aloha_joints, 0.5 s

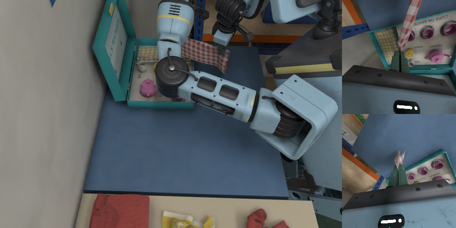R joints 142 -8 -83 83 -82 107 74, 441 93 180, 14 -17 -98, -29 94 -20, 2. L joints 131 31 -73 85 90 -97 -107, 610 144 179, 16 -15 -98, -29 94 -19, 3. Torso joints 258. Base. Camera -139 907 948, 48 -46 -75, -69 -72 0
[2.285, 0.532, -1.277, 1.487, 1.564, -1.698, -1.872, 0.02, 2.486, -0.136, -1.442, 1.455, -1.430, 1.861, 1.293, 0.02, 0.258, 0.000, 0.000, 0.000]

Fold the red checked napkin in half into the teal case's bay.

[2.250, 0.532, -1.255, 1.347, 1.457, -1.568, -1.835, 0.01, 2.494, -0.161, -1.529, 1.275, -1.574, 1.834, 0.906, 0.01, 0.258, 0.000, 0.000, 0.000]
